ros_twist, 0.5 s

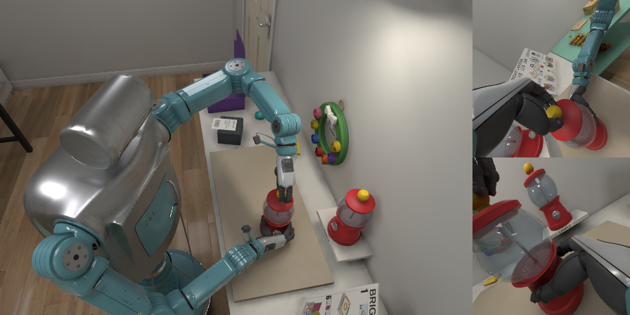R 481 170 82, -10 95 -31, 99 7 -13, 81, tips 16 0 125, 21 93 127, 4 99 126. L 477 179 249, 0 1 -100, -40 92 1, 25, tips 16 -28 124, 21 -67 125, 4 -68 125. Base. Camera 499 -402 1051, -19 64 -75, 96 29 0

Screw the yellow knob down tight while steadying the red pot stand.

right_twist: {linear: {x: 0.000, y: 0.000, z: 0.000}, angular: {x: 0.00, y: 0.00, z: 0.00}}
right_gripper: {position: 0.066}
right_thumb: {thumb_x: 0.000, thumb_y: 0.000, thumb_z: 0.000}
right_index: {index_x: 0.000, index_y: 0.000, index_z: 0.000}
right_middle: {middle_x: 0.000, middle_y: 0.000, middle_z: 0.000}
left_twist: {linear: {x: 0.000, y: 0.003, z: 0.000}, angular: {x: -0.01, y: -0.01, z: -1.96}}
left_gripper: {position: 0.010}
left_thumb: {thumb_x: 0.000, thumb_y: 0.000, thumb_z: 0.000}
left_index: {index_x: 0.000, index_y: 0.000, index_z: 0.000}
left_middle: {middle_x: 0.000, middle_y: 0.000, middle_z: 0.000}
cmd_vel: {linear: {x: 0.000, y: 0.000}, angular: {z: 0.000}}
